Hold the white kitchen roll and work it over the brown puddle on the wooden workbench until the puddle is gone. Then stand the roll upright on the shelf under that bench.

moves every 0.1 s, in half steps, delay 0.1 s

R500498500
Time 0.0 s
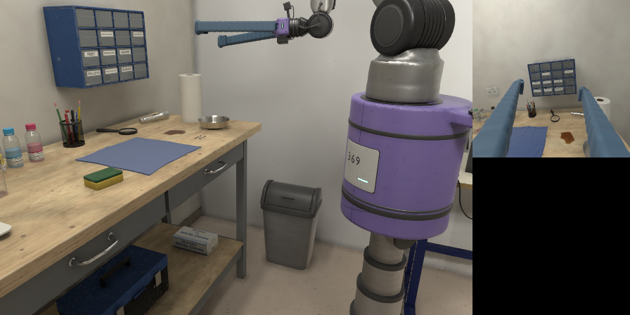C519 R466501608405506532532523592190e570386566

R498500504502498498500
R497500512506492497500
R496502520513486493500
R497504528519482490500
R495506530522480486500
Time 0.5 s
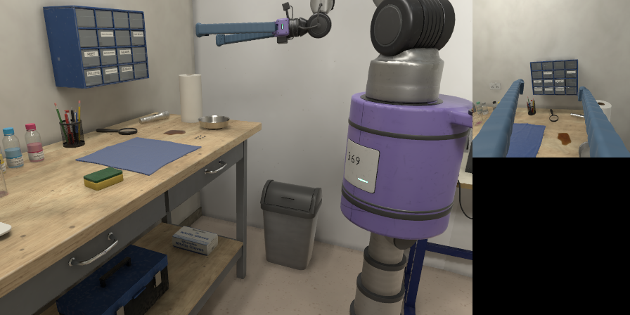C519 R465502612403508523524512596190e574387568

R494506532524480483500
R497506530526480483500
R497506528526482483500
R495508526526484481500
R495508524528484481500
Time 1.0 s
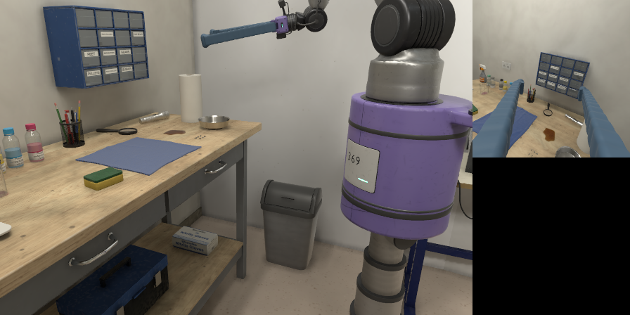C519 R464505619402518508506488599190e578387569

R497506524528484481500
R497506526526484481500
R496506522526484481500
R496508520528486481500
R497508524528486481500
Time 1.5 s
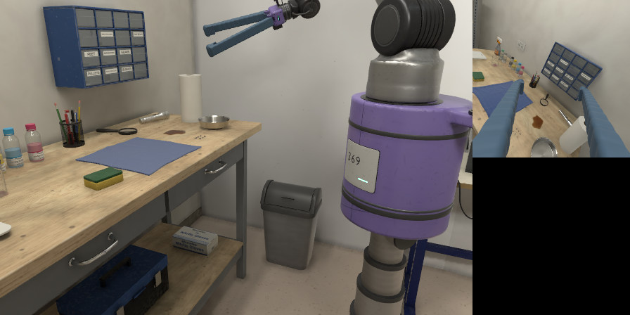C519 R463508626406535498484461591190e579384565

R498508522528486481500
R498508522528486481500
R498508522526486481500
R498508522526486481500
R497508524528486481500
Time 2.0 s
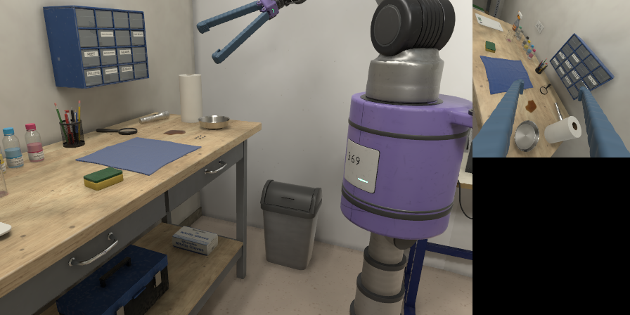C519 R462510632414550496464445576190e577382562

R497510524529486479500
R498510522529486479500
R498510522528486481500
R497510524528486481500
R497510524529484479500
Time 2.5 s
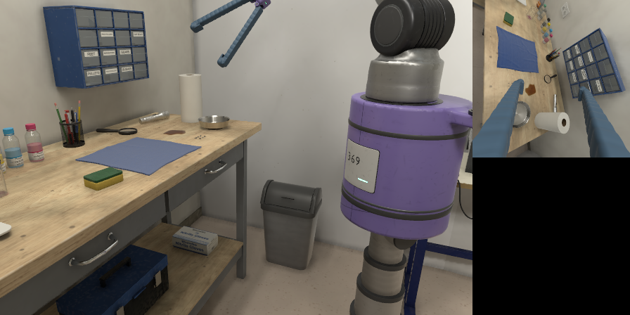C519 R461514639426567500442436549190e572380557

R495510524529486479500
R495510524528486481500
R497512524528484481500
R497512526528484481500
R497512528528486481500
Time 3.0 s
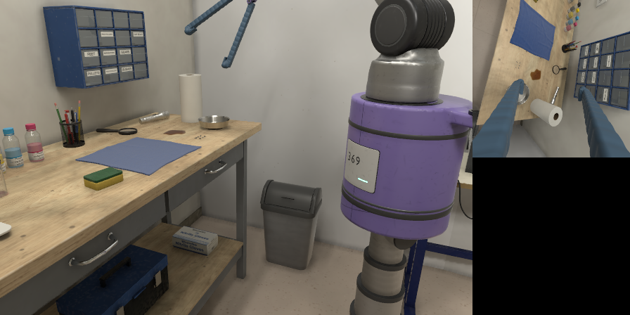C519 R460517645437577507426437524190e567379554

R497512526528484481500
R497512526528484481500
R495516528528484481500
R495514528528484481500
R495514528526484481500
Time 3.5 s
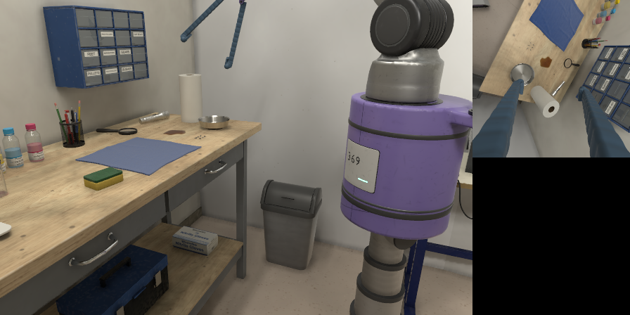C519 R458522652449584519414449495190e561380551

R495516530526482483500
R494518532528482483500
R494518532528482483500
R492518531528480483500
R492520535526480483500
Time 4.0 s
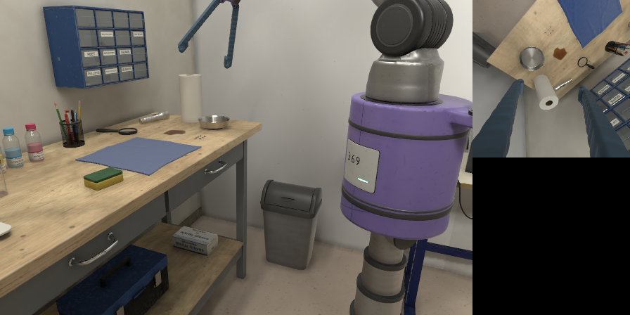C519 R456527660458585532411468468190e554381550

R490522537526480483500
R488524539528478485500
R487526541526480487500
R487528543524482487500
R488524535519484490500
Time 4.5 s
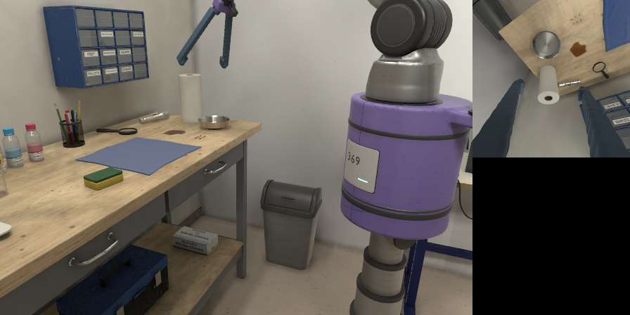C519 R453534671463582544417492445190e547386553

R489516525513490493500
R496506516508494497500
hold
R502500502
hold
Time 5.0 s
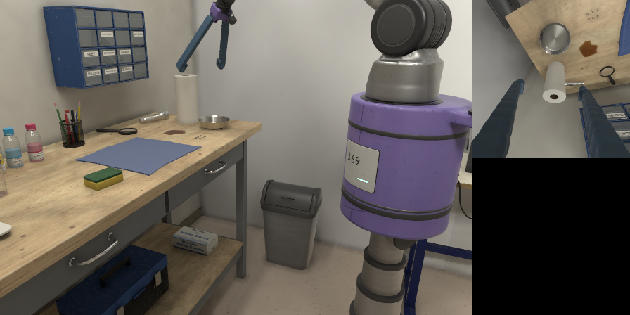C519 R451538676463580548421500439190e544390556

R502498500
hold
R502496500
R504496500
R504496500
